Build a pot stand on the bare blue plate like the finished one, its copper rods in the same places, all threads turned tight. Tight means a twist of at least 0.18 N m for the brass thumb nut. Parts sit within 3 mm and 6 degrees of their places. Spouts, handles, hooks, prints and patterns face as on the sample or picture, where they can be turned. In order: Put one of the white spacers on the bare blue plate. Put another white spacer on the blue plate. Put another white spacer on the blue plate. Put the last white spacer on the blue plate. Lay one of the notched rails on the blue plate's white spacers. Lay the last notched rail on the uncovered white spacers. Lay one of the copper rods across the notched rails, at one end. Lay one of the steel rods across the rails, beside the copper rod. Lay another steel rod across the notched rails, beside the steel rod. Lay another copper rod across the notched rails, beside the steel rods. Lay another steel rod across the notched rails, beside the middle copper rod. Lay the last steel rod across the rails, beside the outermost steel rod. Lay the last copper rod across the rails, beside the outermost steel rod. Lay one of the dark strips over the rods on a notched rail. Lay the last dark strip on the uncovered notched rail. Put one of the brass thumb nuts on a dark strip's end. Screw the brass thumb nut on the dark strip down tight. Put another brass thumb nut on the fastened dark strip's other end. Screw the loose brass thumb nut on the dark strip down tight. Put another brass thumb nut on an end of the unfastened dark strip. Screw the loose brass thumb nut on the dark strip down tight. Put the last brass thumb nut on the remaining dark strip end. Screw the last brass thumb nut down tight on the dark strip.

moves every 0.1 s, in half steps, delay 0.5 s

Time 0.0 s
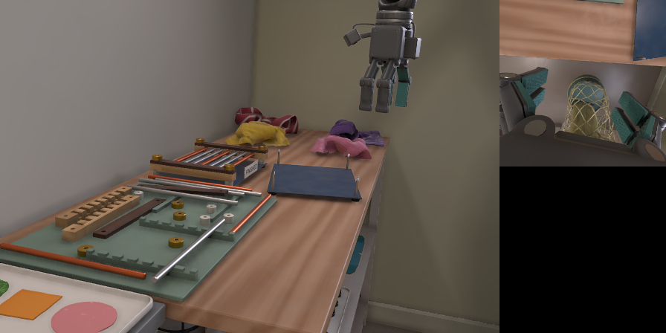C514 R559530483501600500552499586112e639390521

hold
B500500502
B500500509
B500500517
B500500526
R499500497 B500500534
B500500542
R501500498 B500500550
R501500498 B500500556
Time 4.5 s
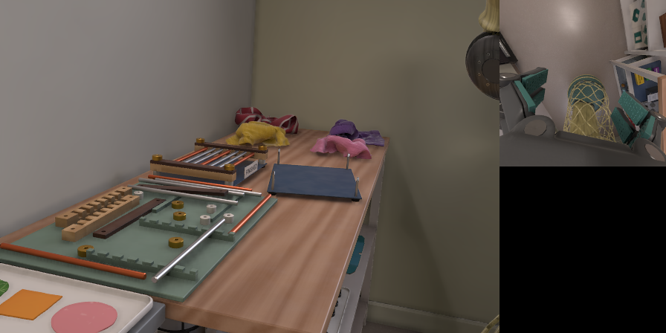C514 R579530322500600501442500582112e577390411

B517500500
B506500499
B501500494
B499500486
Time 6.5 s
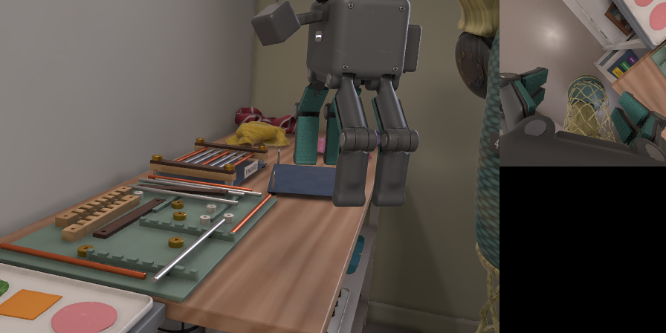C514 R511530359500600500491500600112e553390437

B500500431
B500500436
B500500441
B500500447
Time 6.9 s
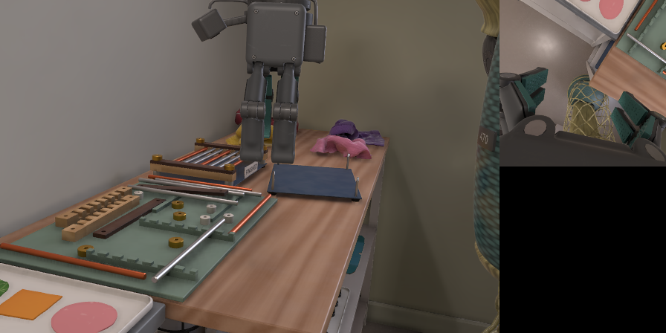C514 R500530390501600500516500599112e559390455

R501500498 B500500455
B500500463
R499500497 B500500471
R499500497 B500500479
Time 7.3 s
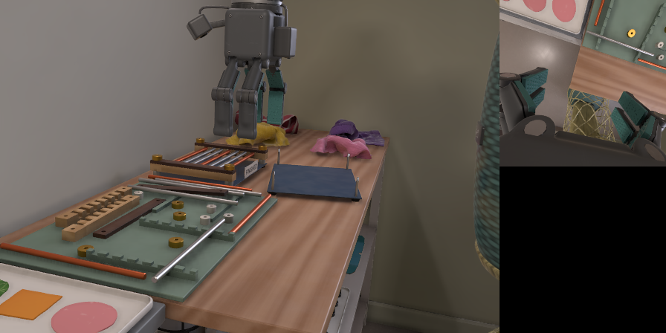C514 R496530416501600500535500594112e567390469

B500500488
R499500497
hold
R501500498
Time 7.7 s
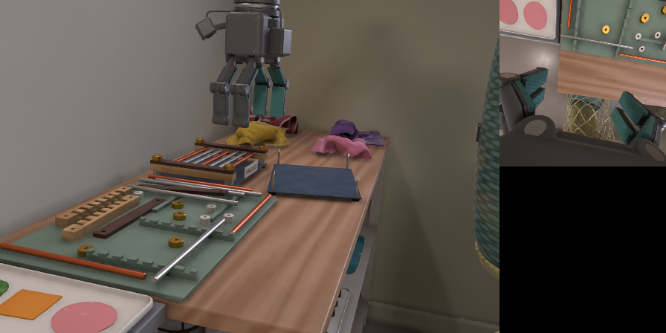C514 R497530432500600500546500589112e574390476

hold
hold
hold
R497506507500498500460e493504514
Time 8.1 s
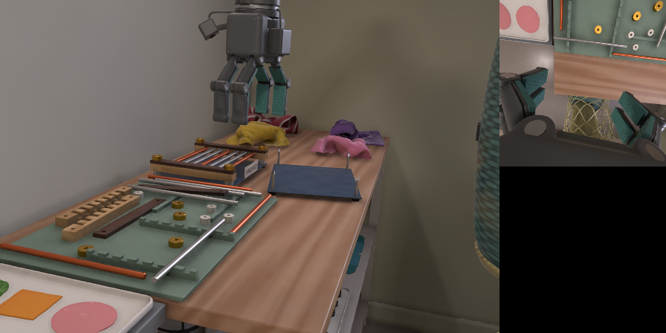C514 R497530435501600500548500588112e575390477

R492516521500498500460e482512532
R485530541500496500460e469522548
R476544557500494500460e462526550
R471556572500492500470e458532550
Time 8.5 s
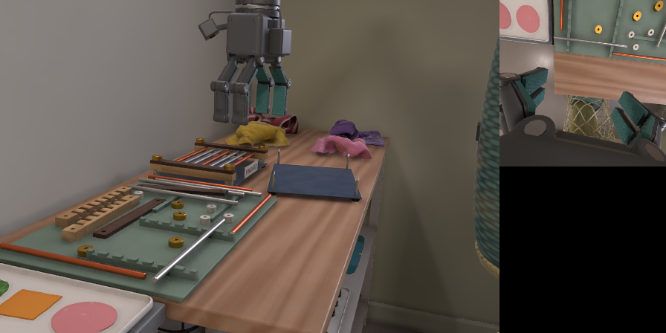C514 R497530435500600500548500588112e575390476

R467562582500490500500
R465566587502488501500
R464568591502488501500
R465568589499490502500
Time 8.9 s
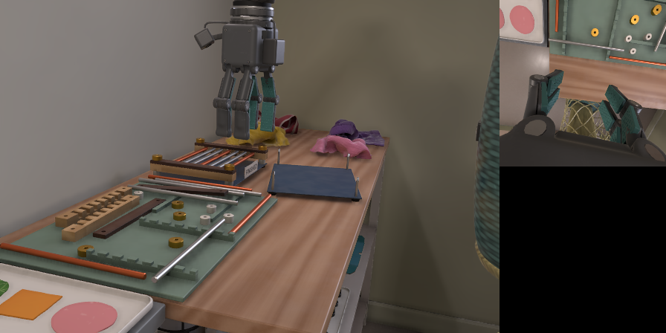C514 R494536443501600500545500589060e569394485

R465568587499490502500
R469570582502490501500e461552552
R472568575502490501500
R480562554
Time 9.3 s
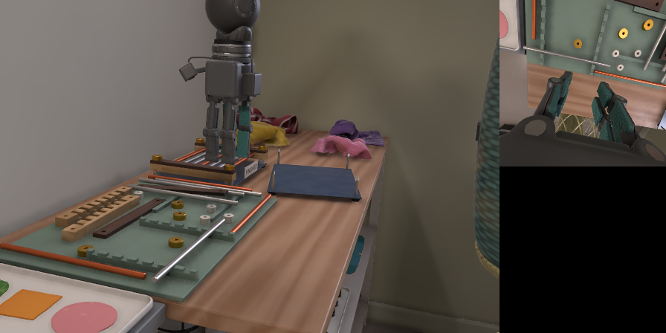C514 R486550461501600500537500593046e558404497

R486550531501496503500
R493534512
R499518504
R499508502
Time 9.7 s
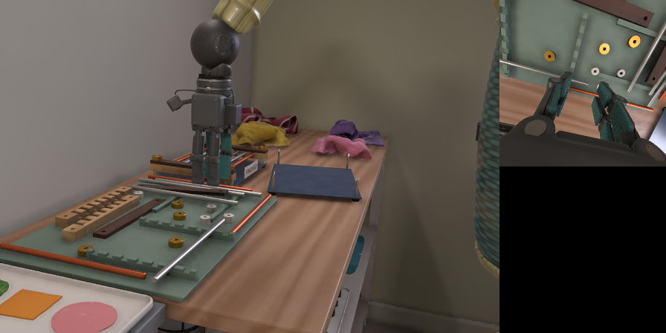C514 R479566479501600499530500595046e549416510

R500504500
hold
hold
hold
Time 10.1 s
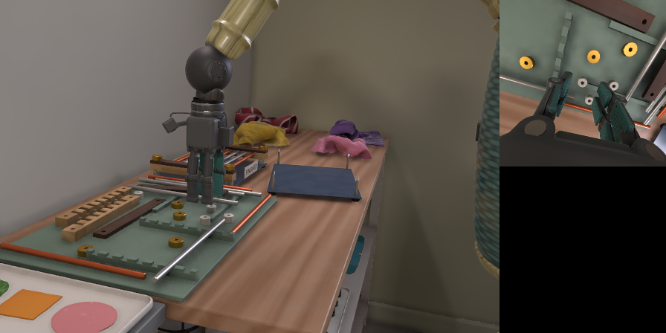C514 R477574484500600500528500596046e545421511

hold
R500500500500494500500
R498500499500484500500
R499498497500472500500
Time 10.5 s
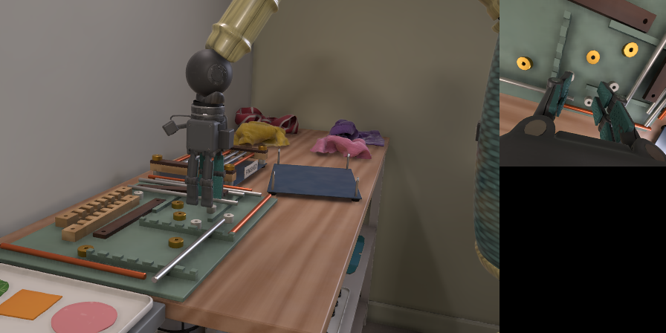C514 R477575484500600500528500596046e545421511

R500498496500460500500
R498498495500448500500e502518539
R498498495500438500500
R498498495500436500500
R498498493500436500500
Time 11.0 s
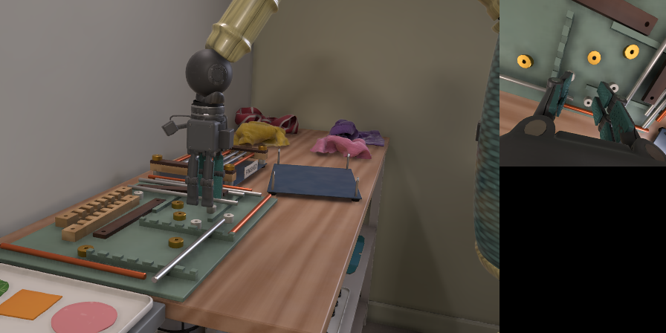C514 R476575484500600500520500598046e545422513

R496500492500436500500e499526542
R498498495500436500500
R498500495500438500500
R498498493500442500500e501526532
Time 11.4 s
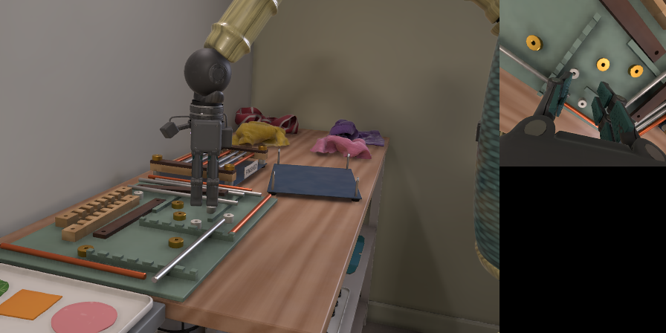C514 R476574483500600500478500598046e546426522

R500498494500454500500
R500498496500466500500
R499500497500476500500
R499500497500486500500
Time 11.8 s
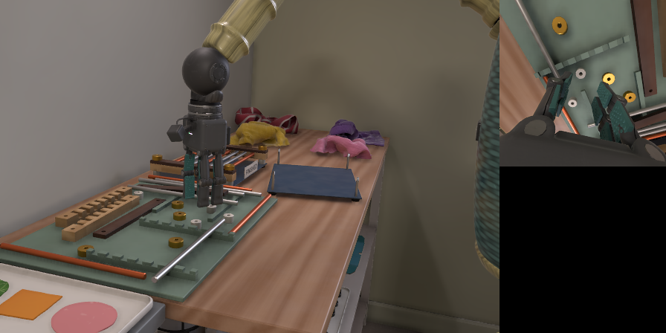C514 R475574482500600500435500576046e546431530

hold
R500500500500498500500
hold
hold
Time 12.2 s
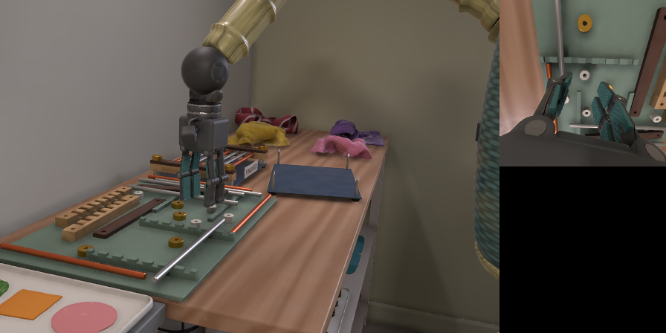C514 R475573481500600500414500550046e546435535

R500512500500500500493e495510502
R500526500500498500500e487518501
R498540499e482524497
R498544499e481524495
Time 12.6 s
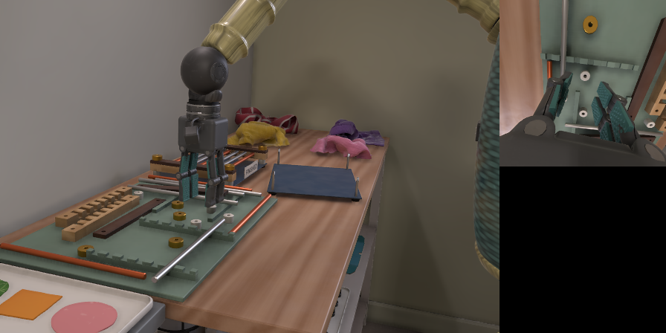C514 R475573480500600500411500546046e546435535

R500536500e485520494
R500520500e491510495
R502512501e494506498
R500506500e496504499
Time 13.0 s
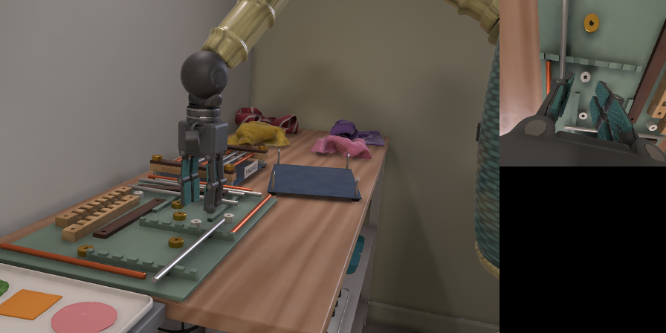C514 R475577480500600500411500546039e543438535

Re498502499
hold
hold
R503500499500500500473
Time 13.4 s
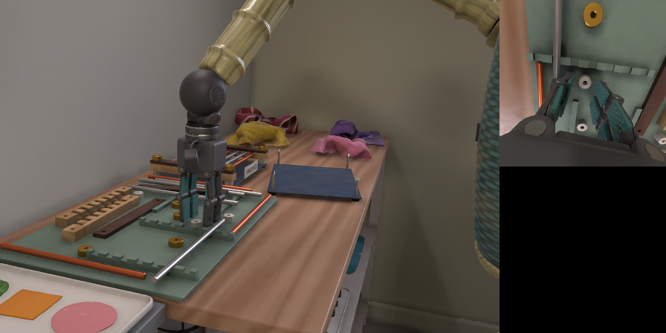C514 R475584480500600500411500546039e541442534

hold
R500500500
hold
R500488500
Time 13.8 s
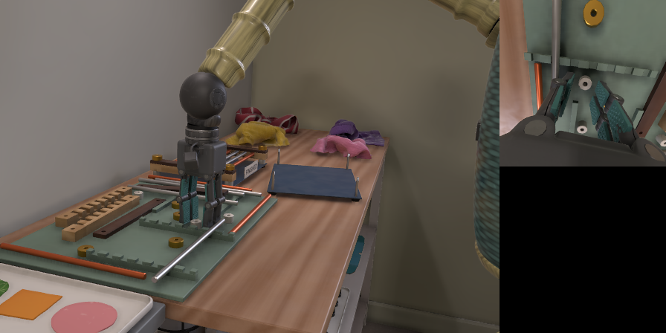C514 R474585480500600500411500546039e541442534

R500468500500500500492
R501446503
R505428508e536462518
R517428528e549462533
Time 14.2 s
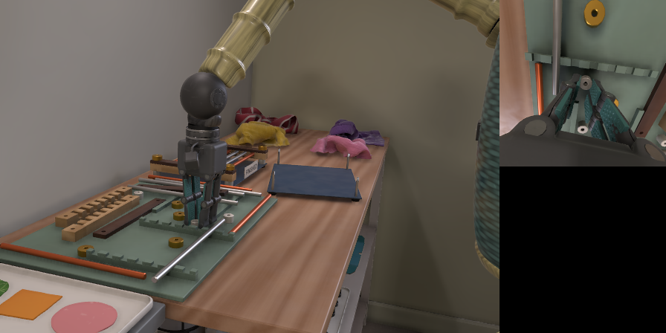C514 R475585480500600500411500546019e541442534

R536444558e562466551
R551466585e570474565
R559486599e572482570
R563496605e574490570
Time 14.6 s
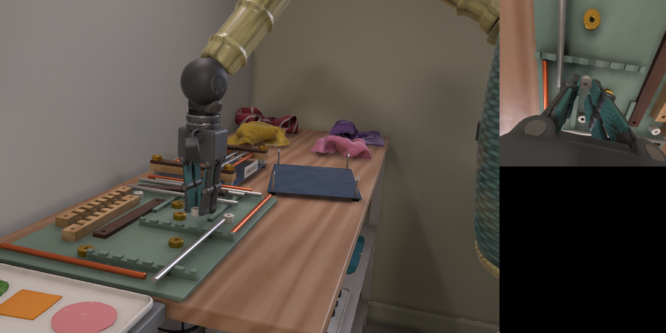C514 R475574481500600500411500545019e546436536

R563500605e577494569
R563500605e578498565
R563500607e581500562
R561500604e583504559
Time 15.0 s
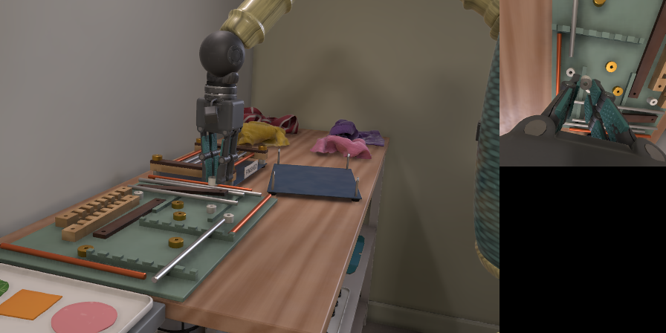C514 R485566498499600500411500546019e561429550

R560500602e583506557
R554504589e572508546
R544510572e555510536
R529512549e533510521
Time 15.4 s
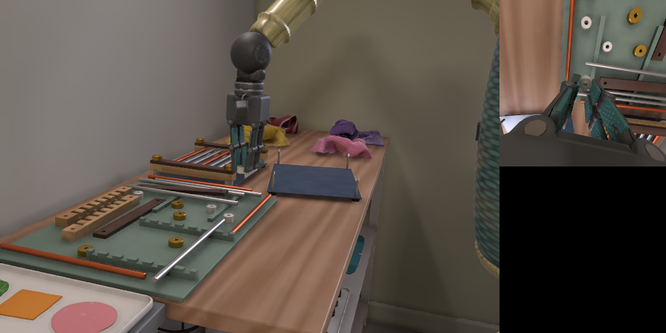C514 R499566522500600499411500545019e579429565

R514512525e513508511
R505510510
R501506503
R500504500
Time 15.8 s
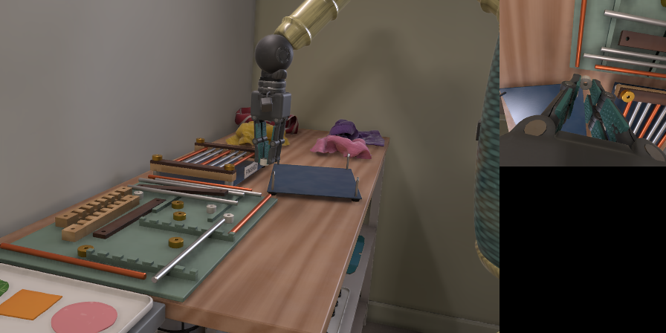C514 R510567542500600499411500545019e595431576

hold
hold
hold
hold
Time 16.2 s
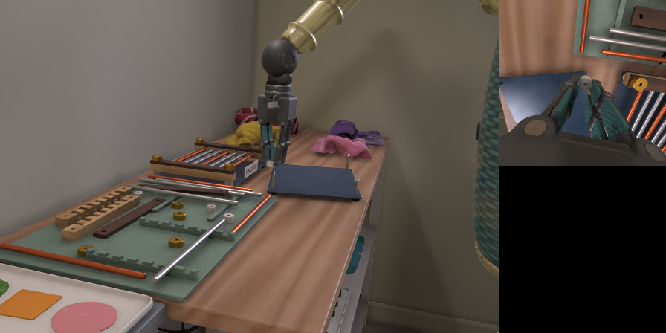C514 R512569546500600500411500545019e597432578

hold
R501498498
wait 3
R504502501503500503500
R507504505505500508500
R511504506506500513500
R512504507506500513500
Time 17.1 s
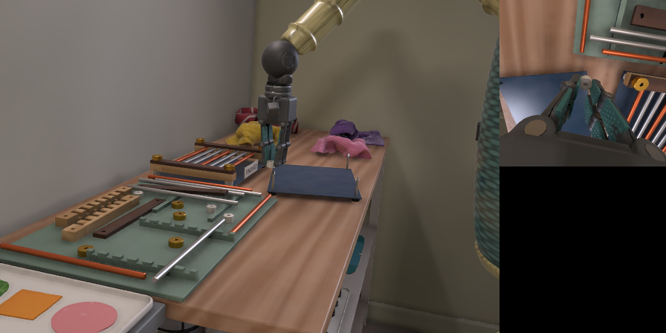C514 R512569546500600500411500546019e597432578

R509506504
R502510501501500503500
R498514499502500501500
R500514500
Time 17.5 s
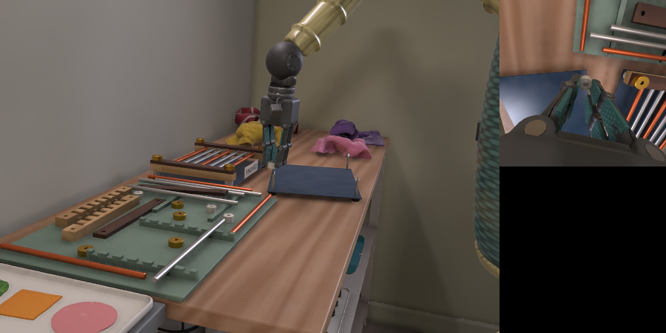C514 R514570547494600503411494545019e599430577

R501514496
R501516496
R503512499
R503510499499500497500
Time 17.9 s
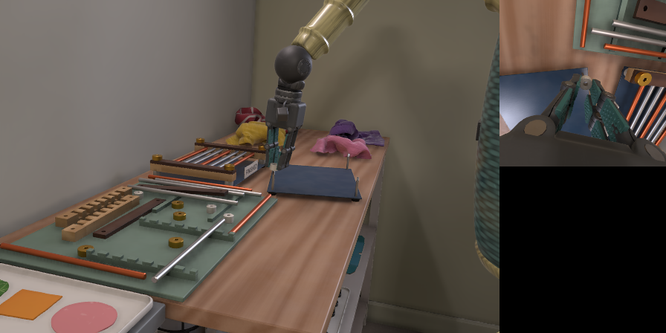C514 R515572547491599505411489545019e598429576

R500512500495500492500
R500512500492498486500
R497506501494498487500
R496500499496500492500
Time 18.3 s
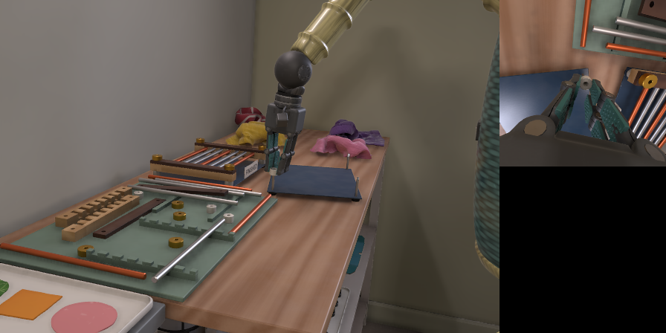C514 R515574547490599505412489545019e597429576

hold
R498500499499500497500
Re502506505
R500500500
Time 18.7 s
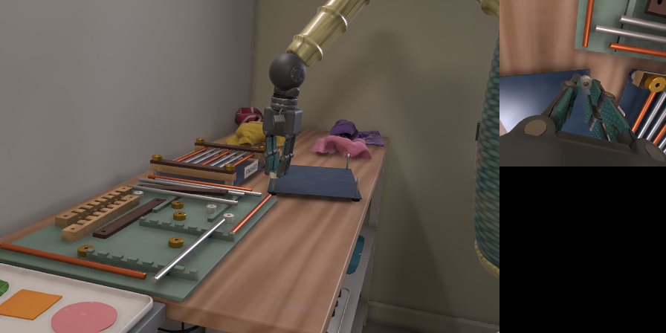C514 R514576548498600501411498545018e595433578

hold
hold
R499508497
R500520500
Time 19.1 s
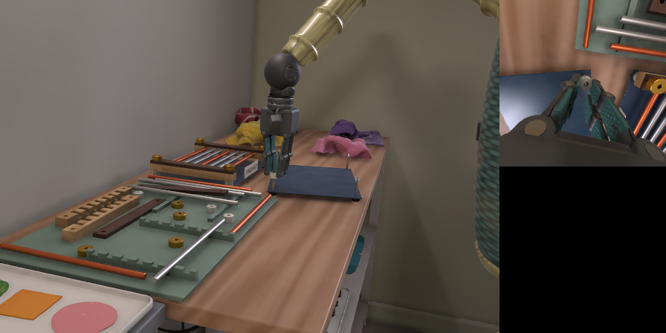C514 R514576548500600500411500545018e595435579

R500530500
R498534499
R498526499e486516503
R500516500
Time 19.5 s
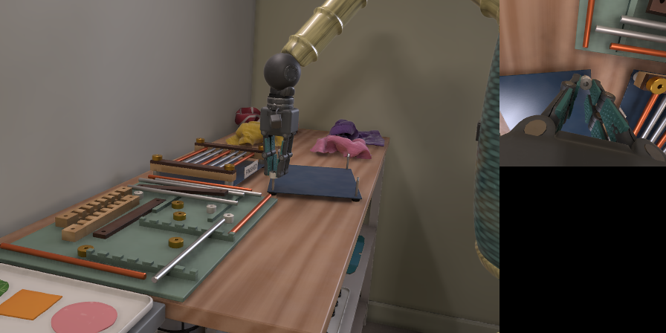C514 R514577547500600500411500545018e595435579

R500506500
R501504498
hold
hold
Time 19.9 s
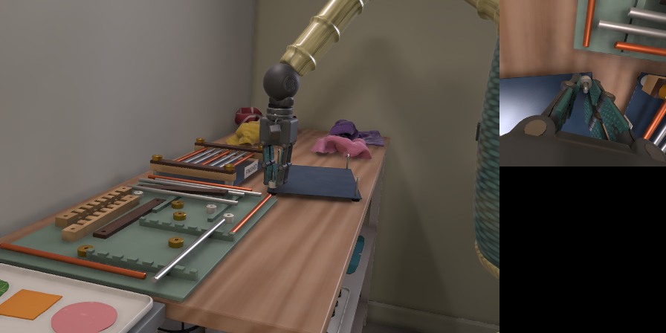C514 R514583547500600500411500545018e591438579

R500504500
hold
R500500500500500500500
hold
hold
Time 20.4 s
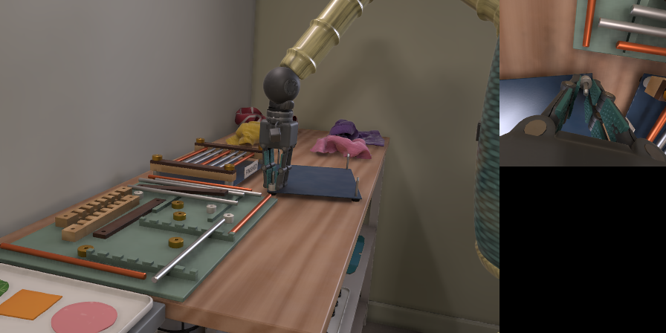C514 R514584547500600500411500545018e591439579

hold
R501500498500500500513
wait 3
R498498499
R498488499
R500474500
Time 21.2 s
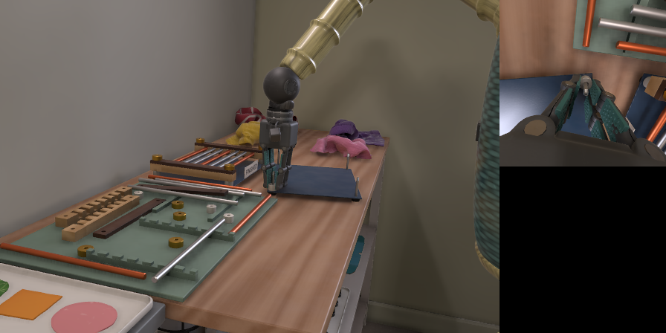C514 R514584547500600499411500545027e591439579

R502456501
R501442498
R487440482e515472489
R471446464501500498514e492476480
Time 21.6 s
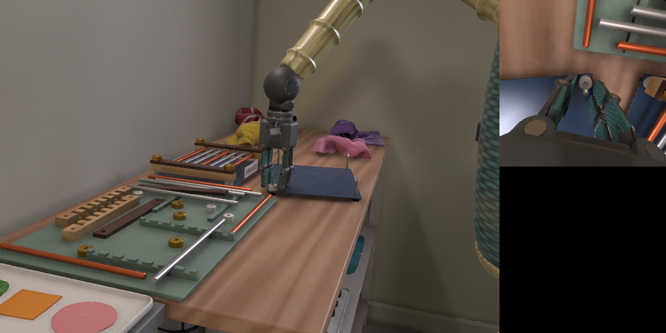C514 R514583547500600499411500545032e591438579

R453462442e461482468
R441480424e434488458
R432494413e419496453
R429498409e417500448
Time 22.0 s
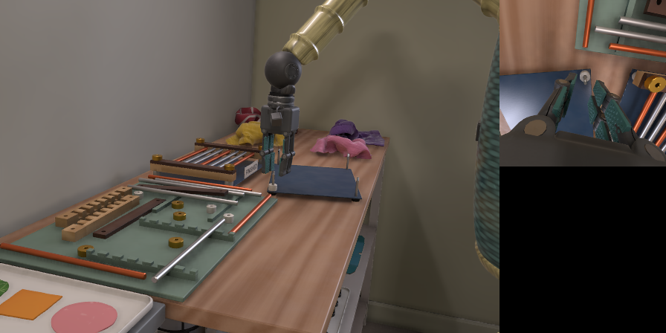C514 R513572546499600499411500545032e596433578

R429500409e418504446
R428500411499498502500e422506445
R432506415e426512447
R438512419e430516448
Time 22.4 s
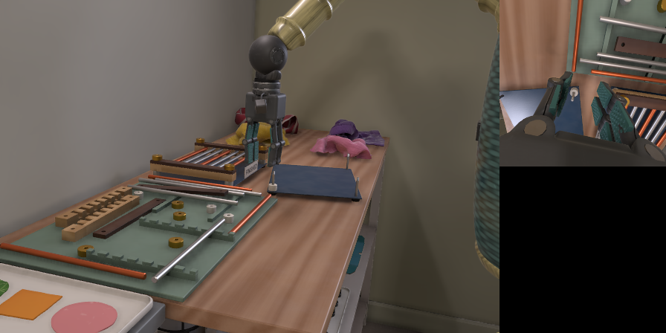C514 R501566531501600500411500545046e584430569

R453520438e441520459
R467526458e455520471
R484526479e473518486
R494518493e489510496
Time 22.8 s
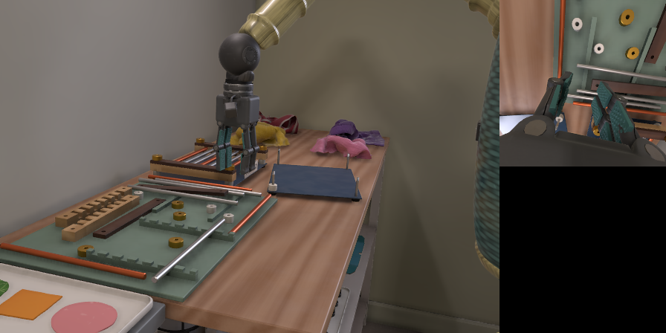C514 R486567511500600500410500544046e566431556

R498510499e494506498
R500506500e498502499
Re500502500
hold
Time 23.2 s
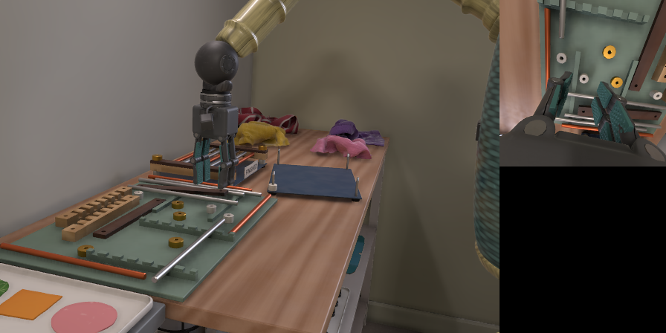C514 R479572501501600500410501544046e556435549

hold
hold
R501510498
R501524498500502500500
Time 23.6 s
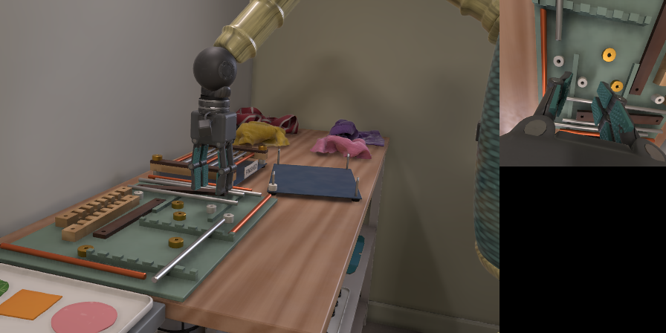C514 R478574501500600500410500544046e555436549

R500534500
R500538500
R500530500e485516499
R501518498e491512501
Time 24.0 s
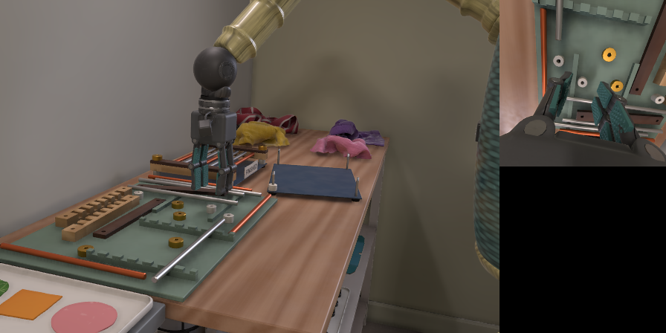C514 R478574501500600500410500544046e554437549

R500508500e496506500
R500504500e498502499
Re499500497
hold
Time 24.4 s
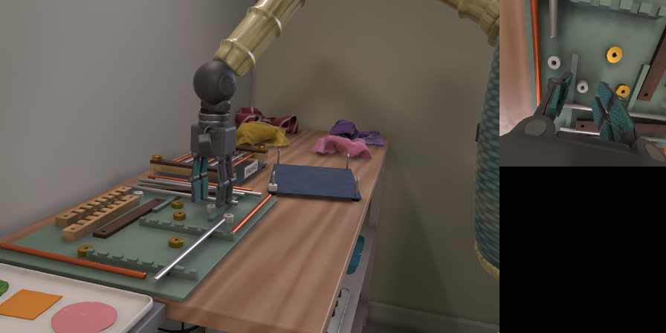C514 R478581501500600500411500545046e552439548

hold
hold
R500500500502500501464
hold
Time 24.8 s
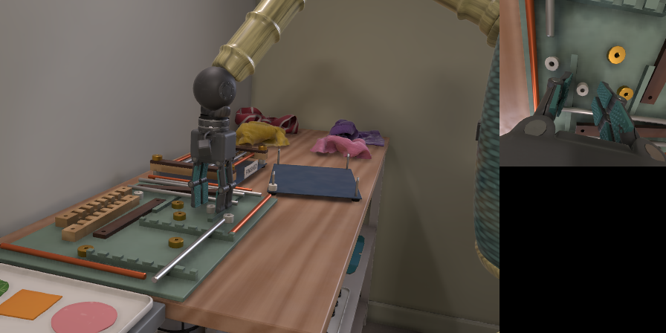C514 R478583501500600500411500545046e550441548

R501500498500500500500
hold
hold
hold
R500488500500500500493
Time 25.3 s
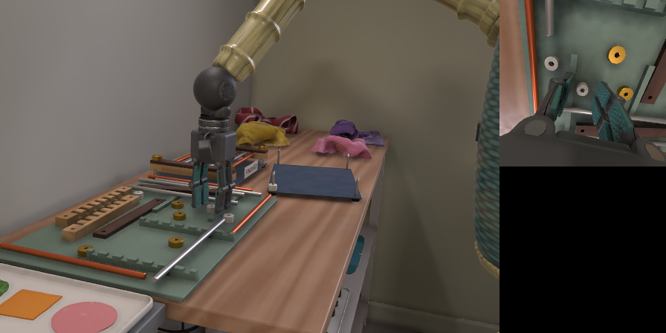C514 R478583501500600500411500545034e550441547

R500468500e516486508
R504446501e527474512
R510428502e538462512
R530428511e553456518
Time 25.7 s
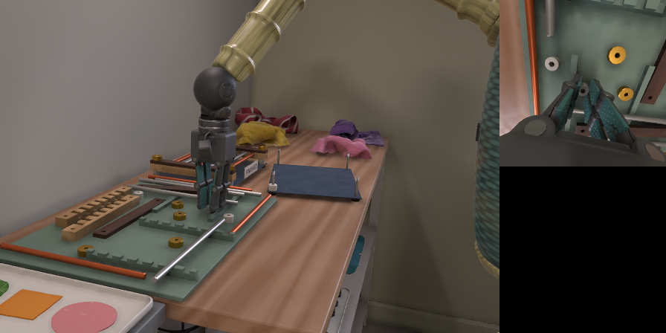C514 R478583501500600500411500545016e550441547

R563444526e568454530
R592466539e580458538
R607484546e583464542
R612496548e585470542
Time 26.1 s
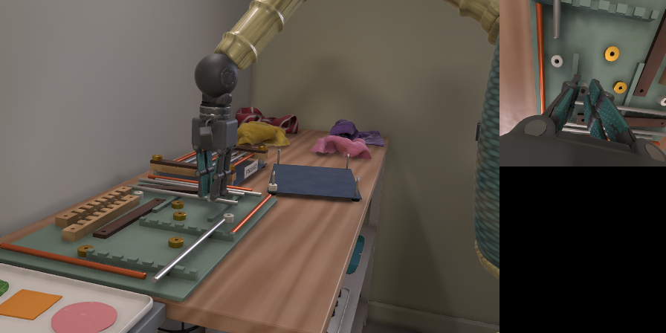C514 R479572501499600500411499545016e556435549

R613500546e585474540
R615502547e588478539
R614500549e593480537
R616500550e597484536
